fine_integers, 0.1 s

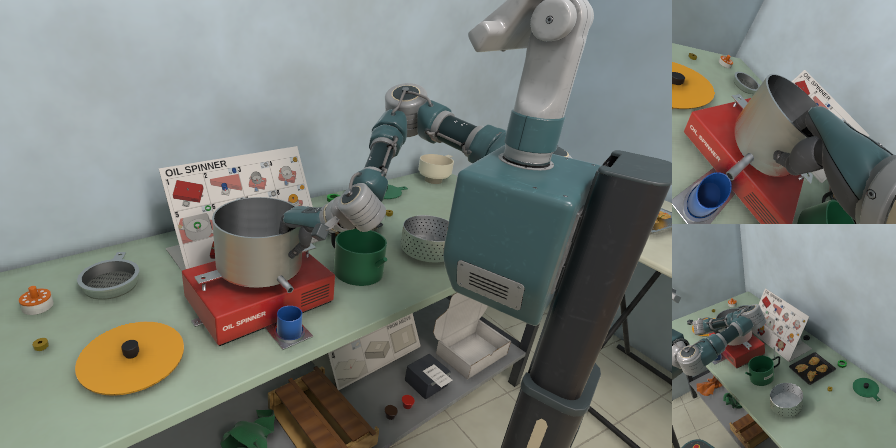R 470 88 971, 33 2 -94, 94 10 33, 0, tips 16 37 124, 21 53 125, 4 51 126, -12 54 121, -28 65 109. Base. Camera -119 711 1488, 53 -71 -46, -78 -62 6
47034,8781,97072,19304,21397,3559,16,1566,3658,12428,2102,5284,12540,423,5064,12572,-1197,5362,12092,-2781,6459,10853,0,0,0

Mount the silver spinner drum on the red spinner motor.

46950,8776,96841,19199,21296,3719,0,1766,6043,11434,2064,4750,12364,456,4758,12427,-1177,5221,11980,-2781,6559,10855,-5,-17,4
